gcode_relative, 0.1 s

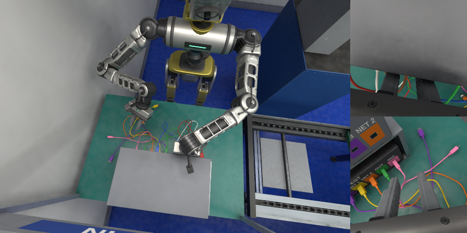R 453 -244 194, 59 -27 -76, -42 -91 0, 27. L 548 15 184, 2 0 -100, 1 -100 0, 22. Base. Camera 666 -43 971, -35 -1 -94, -14 99 4

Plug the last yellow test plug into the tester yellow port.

T2 G91 G1 X-4.5 Y2.6 Z9.3
